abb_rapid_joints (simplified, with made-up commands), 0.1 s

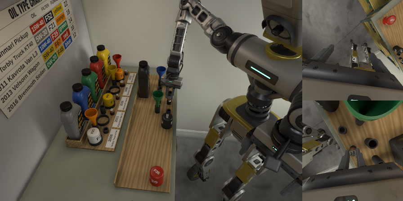R joints 38 107 -93 135 -125 34 3, 191 -371 64, 14 12 -98, 63 -77 0, 20. L joints 108 59 -82 124 -69 104 -112, 333 216 354, 0 0 -100, 0 -100 0, 110. Torso joints 478. Base. Camera 690 278 812, -36 -62 -69, -86 50 0
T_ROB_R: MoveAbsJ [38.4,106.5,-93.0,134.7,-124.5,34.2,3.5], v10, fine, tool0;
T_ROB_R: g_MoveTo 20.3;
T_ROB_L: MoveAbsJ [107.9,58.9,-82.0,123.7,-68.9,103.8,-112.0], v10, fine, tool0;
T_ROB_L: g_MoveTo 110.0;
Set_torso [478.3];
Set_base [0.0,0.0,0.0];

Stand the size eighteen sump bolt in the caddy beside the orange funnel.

T_ROB_R: MoveAbsJ [37.1,106.6,-91.5,134.1,-121.9,33.8,-3.1], v60, fine, tool0;
T_ROB_R: g_MoveTo 0.2;
